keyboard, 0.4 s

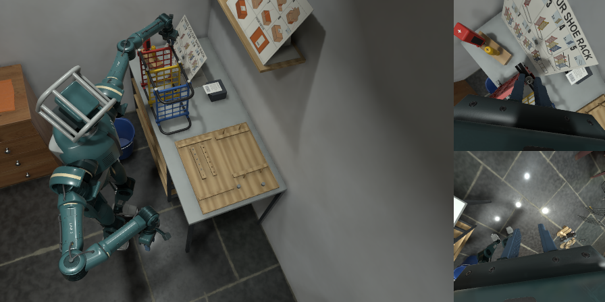R -121 1488 376, -1 96 -27, -28 -26 -93, 36. L -132 1497 1598, 12 96 27, 91 0 -41, 20. Base. Camera 1854, 12 86 50, 99 -14 0

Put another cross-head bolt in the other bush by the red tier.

L> d14 r24 s9 e1 l1 z4
